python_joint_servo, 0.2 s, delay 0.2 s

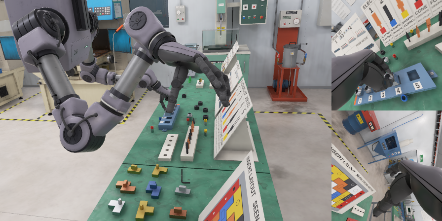R joints 25 32 122 -7 -104 -2, 483 -506 468, 2 -58 -82, 96 -23 19, 96, tips 15 -12 123, 26 105 124, 5 106 125, -16 106 122, -40 102 103. L joints -21 33 109 20 -48 18, 384 425 93, 1 0 -100, -100 -5 -1, 15, tips 15 -31 124, 22 -60 126, 5 -62 125, -12 -43 55, -28 -40 51. Torso joints 638. Base. Camera 444 -1020 666, -5 93 -38, 100 3 -6
right.servo_j([0.440, 0.558, 2.129, -0.118, -1.812, -0.028])
right.gripper.move(0.096)
right.move_thumb(0.015, -0.012, 0.123)
right.move_index(0.026, 0.105, 0.124)
right.move_middle(0.005, 0.106, 0.125)
right.move_ring(-0.016, 0.106, 0.122)
right.move_little(-0.040, 0.102, 0.103)
left.servo_j([-0.374, 0.582, 1.898, 0.351, -0.844, 0.309])
left.gripper.move(0.015)
left.move_thumb(0.015, -0.031, 0.124)
left.move_index(0.022, -0.060, 0.126)
left.move_middle(0.005, -0.062, 0.125)
left.move_ring(-0.012, -0.043, 0.055)
left.move_little(-0.028, -0.040, 0.051)
torso.move(0.638)
base.move(0.000, 0.000, 0.000)

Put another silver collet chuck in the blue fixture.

right.servo_j([0.439, 0.559, 2.129, -0.116, -1.812, -0.027])
left.servo_j([-0.356, 0.604, 1.881, 0.452, -0.835, 0.193])
left.gripper.move(0.001)
left.move_thumb(0.018, -0.050, 0.118)
left.move_index(0.021, -0.048, 0.121)
left.move_middle(0.005, -0.054, 0.122)
left.move_ring(-0.012, -0.044, 0.055)
left.move_little(-0.027, -0.039, 0.051)
